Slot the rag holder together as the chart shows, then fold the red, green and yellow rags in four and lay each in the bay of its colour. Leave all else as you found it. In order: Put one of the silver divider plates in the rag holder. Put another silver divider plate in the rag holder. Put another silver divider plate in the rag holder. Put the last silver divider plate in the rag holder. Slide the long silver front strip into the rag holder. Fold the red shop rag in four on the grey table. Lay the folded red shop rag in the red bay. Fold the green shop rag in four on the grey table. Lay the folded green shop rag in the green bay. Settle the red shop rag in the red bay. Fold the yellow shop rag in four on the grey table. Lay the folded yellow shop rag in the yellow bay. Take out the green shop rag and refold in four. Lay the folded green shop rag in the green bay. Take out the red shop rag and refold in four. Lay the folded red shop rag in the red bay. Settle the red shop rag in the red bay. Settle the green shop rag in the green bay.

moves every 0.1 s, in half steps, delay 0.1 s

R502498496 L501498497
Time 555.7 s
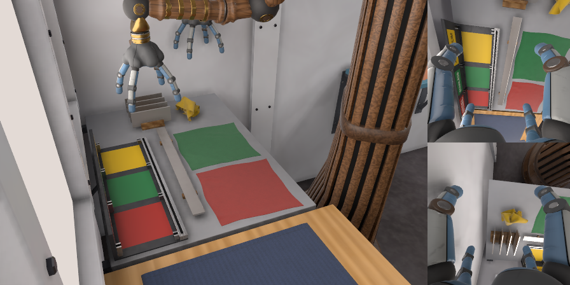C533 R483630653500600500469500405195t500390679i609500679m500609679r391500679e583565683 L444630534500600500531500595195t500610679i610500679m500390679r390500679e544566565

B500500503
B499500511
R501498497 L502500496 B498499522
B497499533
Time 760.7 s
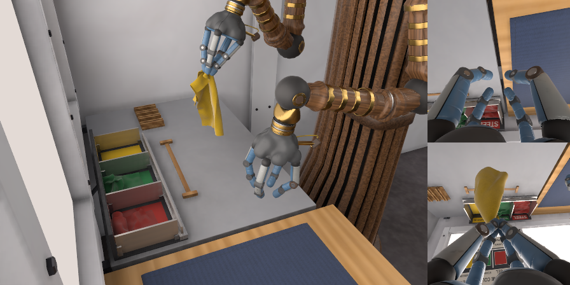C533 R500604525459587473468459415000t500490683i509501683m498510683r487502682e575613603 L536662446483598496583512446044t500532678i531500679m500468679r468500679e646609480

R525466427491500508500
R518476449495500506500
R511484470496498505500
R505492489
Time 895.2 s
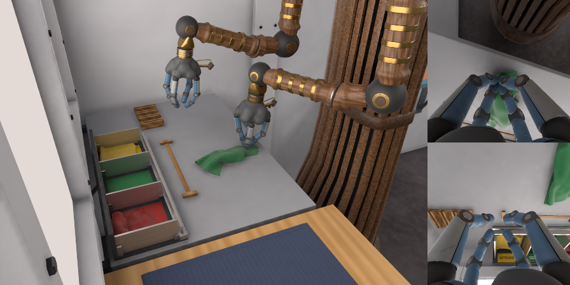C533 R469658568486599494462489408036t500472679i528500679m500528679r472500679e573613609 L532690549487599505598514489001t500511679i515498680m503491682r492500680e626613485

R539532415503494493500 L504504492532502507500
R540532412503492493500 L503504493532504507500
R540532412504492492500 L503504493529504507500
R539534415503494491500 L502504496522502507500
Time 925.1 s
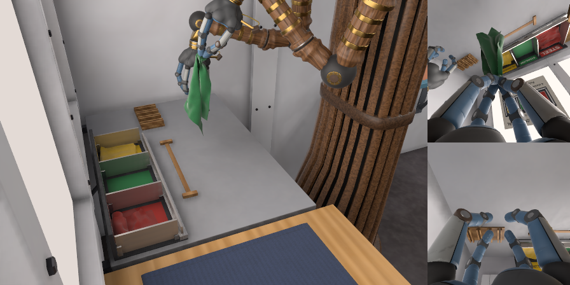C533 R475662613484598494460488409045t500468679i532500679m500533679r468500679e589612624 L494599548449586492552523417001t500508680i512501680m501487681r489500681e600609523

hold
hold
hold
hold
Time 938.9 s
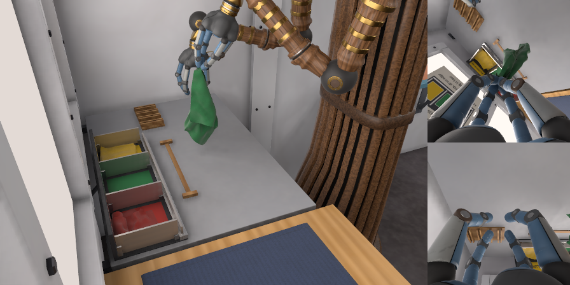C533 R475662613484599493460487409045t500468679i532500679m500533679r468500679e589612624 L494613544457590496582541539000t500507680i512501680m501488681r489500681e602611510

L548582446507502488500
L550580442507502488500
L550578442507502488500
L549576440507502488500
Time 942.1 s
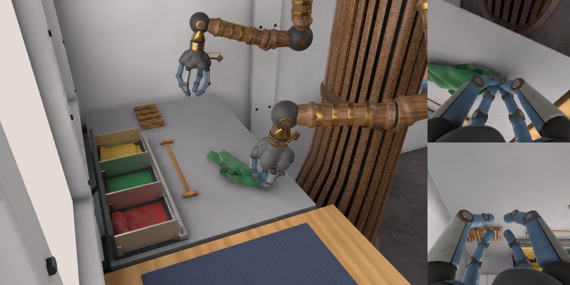C533 R477663607485599493461488409037t500473679i528500679m500529679r471500679e589612624 L542690489486597520599515494000t500507680i512500680m501487681r489499681e653603460

R525510413502496496500 L502500499505530511500
R529512405502494496500t500501500i499500500m500498500r501500500 L503500498505532511500
R530514402502494496500t500503499i494500498m500495498r505500498 L503500498505530511500
R529514400501494494500t500501500i499500500m500498500r502500500 L503500501505526511500e499486470
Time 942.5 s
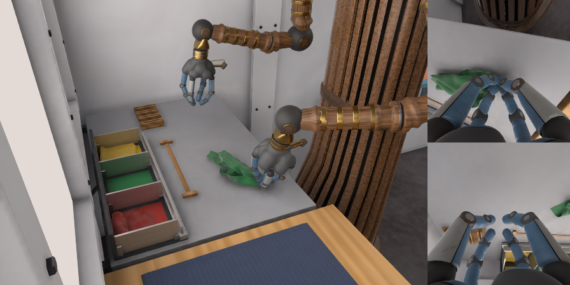C533 R483666586488599495464491407030t500476679i524500679m500525678r475500678e589612624 L542690489484595527593523473000t500507680i512501680m501487681r489499681e653600455

R527512402501494494500t500503499i496500498m500497499r504500499 L503500501503520508500
R527512402499494496500t500505498i492500497m500493497r507500497 L502498499503514505500
R528512403501494497500t500499501i501500501m500500501r499500501
R530512402501494497500
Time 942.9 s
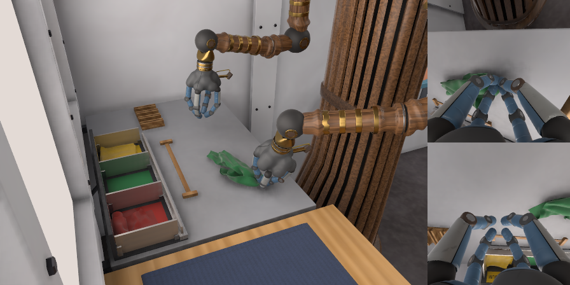C533 R489669564491600496468493405020t500480677i518500677m500520677r480500677e584613620 L542690489483594531589528463000t500507680i512501680m501487681r489499681e653599451

R530512402501494494500
R528512403501494494500i503500501
R528512403501494494500
R528512403499494496500
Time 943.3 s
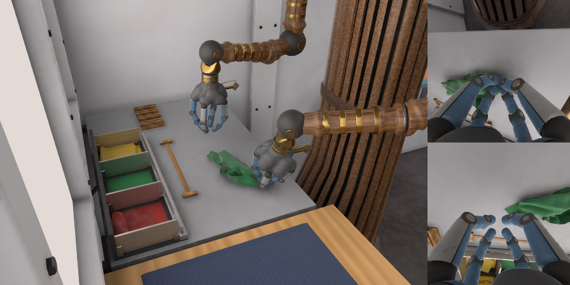C533 R496672543495600498472496404027t500477679i523500679m500523679r476500679e578614612 L542690489483594531589528463000t500507680i512501680m501487681r489499681e653599451

R527512402501494497500
R528512403502494496500
R528512403501494494500
R528514406499494496500
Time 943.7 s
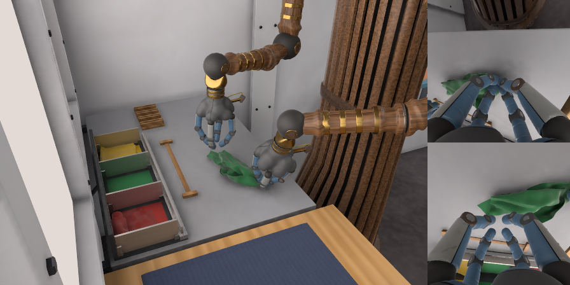C533 R502675521498600500476499403027t500476679i524500679m500523679r476500679e571613600 L542690489483594531589528464000t500507680i512501680m501487681r489499681e653599451

R524522418499494496500
R519530436
R512530465
R506526491
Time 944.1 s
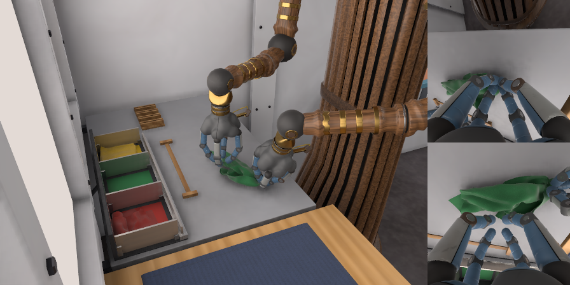C533 R506681506500600500479500402027t500476679i524500679m500523679r476500679e566611591 L542690489483594531589528464000t500507680i512501680m501487681r489499681e653599451

R502514503
hold
hold
hold
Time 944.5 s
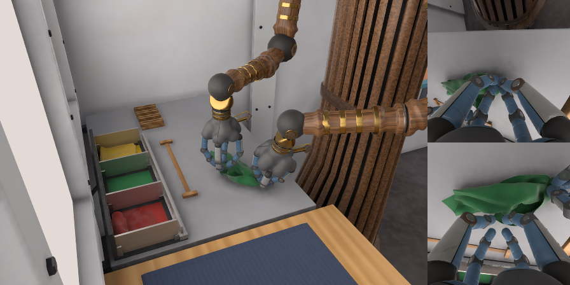C533 R506683506500600499479499402027t500476679i524500679m500523679r476500679e566612592 L542690489483594531589528464000t500507680i512501680m501487681r489499681e653599451

hold
hold
R501500504
R500500507
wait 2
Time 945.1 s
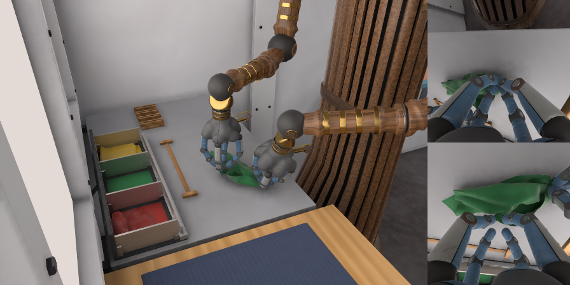C533 R506683507500600499478499402027t500476679i524500679m500523679r476500679e566612592 L542690489483594531589528464000t500507680i512501680m501487681r489499681e653599451

hold
R501506502
R501516502
R501526502
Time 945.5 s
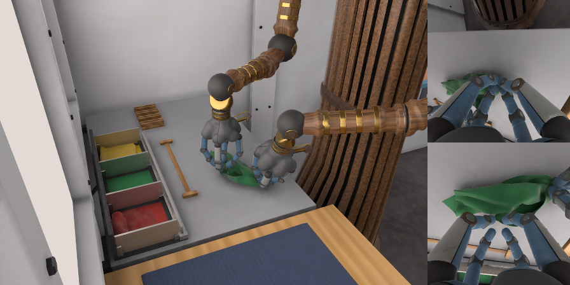C533 R506685507500600499479500402027t500476679i524500679m500523679r476500679e566612592 L542690489483594531589528464000t500507680i512501680m501487681r489499681e653599451

R499534503
R501530504
R501520502
hold
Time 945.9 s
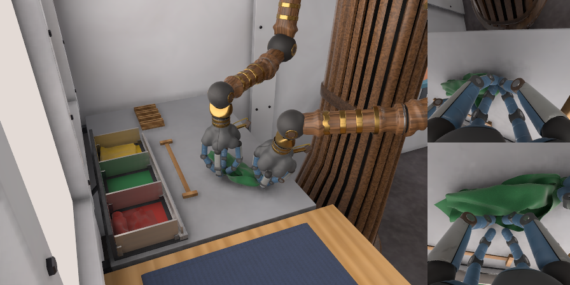C533 R506691507500600500479500402027t500476679i524500679m500523679r476500679e566611592 L542690489483594531589528464000t500507680i512501680m501487681r489499681e653599451

R501500502
Rt500504500i498500500m500497500r503500500
Rt500506500i495500500m500495500r505500500
Rm500494500r506500500
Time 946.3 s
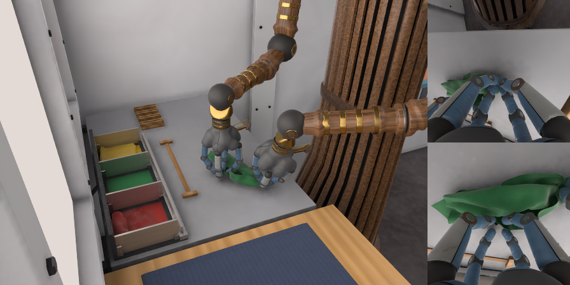C533 R506692507500600499479500402024t500478679i522500679m500522679r477500679e566612592 L542690489483594531589528464000t500507680i512501680m501487681r489499681e653599451

Rt500506499i495500500m500494499r506500499
Rt500506499i495500500m500494499r506500499
Rt500506500m500494500r506500500
Rt500505500i495500500
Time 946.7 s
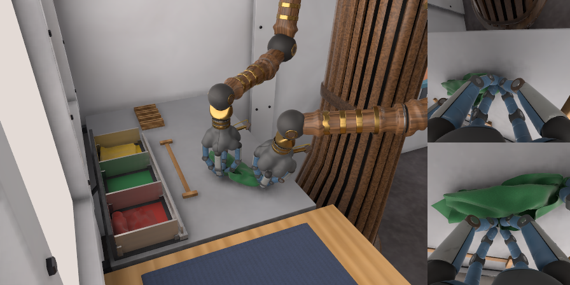C533 R506692507500600499479499402010t500486679i516500679m500515679r484500679e566612592 L542690489483594531589528464000t500507680i512501680m501487681r489499681e653599451

Rt500505500i495500500m500495500r505500500
Rt500507499i494500499m500493499r506500499
Rt500504499i498500499m500492499r507500499
Rt500502498m500496498r508500499
